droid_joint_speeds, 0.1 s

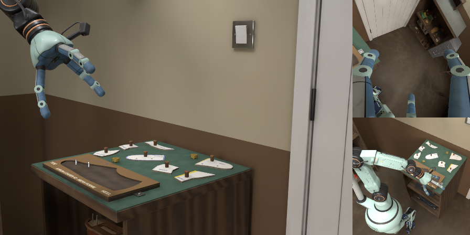R joints 62 -19 129 -16 26 115, 152 -393 301, 9 -68 -73, -95 -27 13, 142, tips 0 -82 147, 71 41 147, -71 41 147. Torso joints 205. Base. Camera -417 -1106 414, 77 61 -19, 62 -79 0

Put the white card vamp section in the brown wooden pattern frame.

[0.00, -0.03, 0.02, 0.00, 0.00, 0.00, 0.00, 0.000, 0.000, 0.000, 0.000, 0.000, 0.000, 0.000, 0.000, 0.000, 0.000, 0.049, -0.086, -0.11]
